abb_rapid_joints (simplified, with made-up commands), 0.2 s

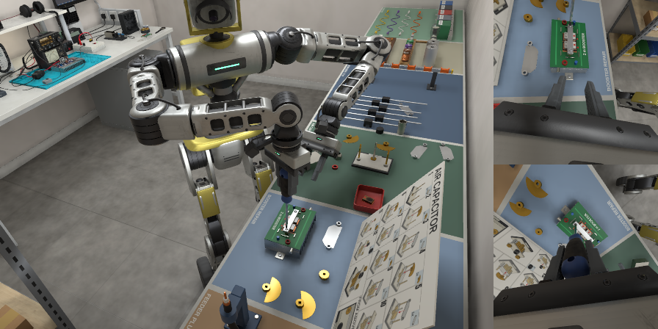R joints 91 9 -87 79 -89 93 -32, 465 13 211, 0 0 -100, -98 -20 0, 33. L joints 54 76 -85 135 -123 31 6, 345 143 112, 36 -61 -71, -86 -52 0, 34. Torso joints 442. Base. Camera 1045 -276 772, -76 25 -60, 37 93 -7
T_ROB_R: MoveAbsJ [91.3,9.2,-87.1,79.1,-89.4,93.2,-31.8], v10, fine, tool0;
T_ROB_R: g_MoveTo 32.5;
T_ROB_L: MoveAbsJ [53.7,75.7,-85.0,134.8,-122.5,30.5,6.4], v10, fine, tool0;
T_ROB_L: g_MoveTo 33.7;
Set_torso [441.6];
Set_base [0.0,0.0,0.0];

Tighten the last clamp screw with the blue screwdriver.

T_ROB_R: MoveAbsJ [91.1,9.2,-88.1,78.9,-89.4,92.2,-1.5], v20, fine, tool0;
T_ROB_R: g_MoveTo 22.8;
T_ROB_L: MoveAbsJ [53.1,75.4,-85.2,134.2,-123.3,30.0,6.5], v20, fine, tool0;
Set_torso [446.2];
